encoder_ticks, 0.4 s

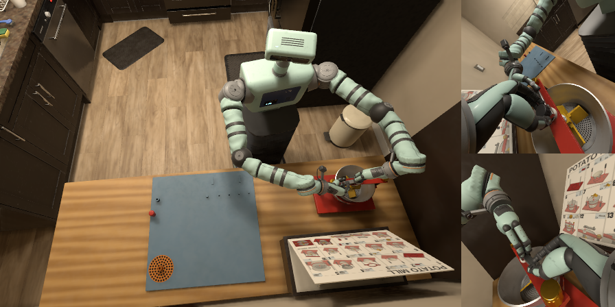R joints 82 25 -53 66 123 -44 44, 580 140 217, -42 81 -40, 89 45 0, 0, tips 13 31 105, 13 48 105, 5 37 62. L joints 88 51 -47 57 153 -118 -25, 587 201 226, -1 0 -100, 10 100 0, 22, tips 13 -21 105, 18 -56 106, 4 -55 106. Torso joints 230. Base. Camera 791 -400 1207, -42 9 -90, 24 97 -1
2984,2333,1448,2801,3445,1542,2549,0,13,31,105,13,48,105,5,37,62,3051,2625,1508,2693,3792,702,1762,22,13,-21,105,18,-56,106,4,-55,106,230,0,0,2048

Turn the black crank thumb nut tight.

2983,2333,1448,2802,3445,1543,2550,0,13,31,104,14,48,105,5,37,62,2992,2753,1498,2958,3528,1029,2065,34,13,-16,105,18,-63,106,4,-62,106,230,0,0,2048
